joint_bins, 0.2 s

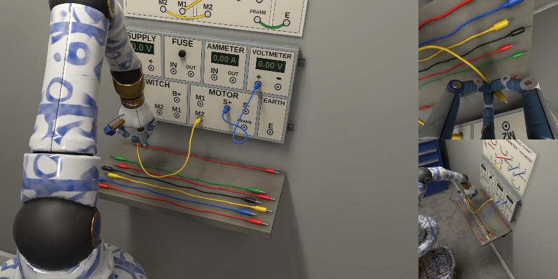R joints -18 33 -2 100 -5 30 -19, 594 142 916, 31 3 -95, 73 63 25, 0, tips 0 -1 132, 10 7 132, -10 6 132. Torso joints 520. Base. Camera -290 -312 1456, 85 25 -47, 30 -95 5

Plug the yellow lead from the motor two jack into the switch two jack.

120 127 117 131 129 115 149 0 128 128 128 128 128 128 128 128 128 128 128 128 128
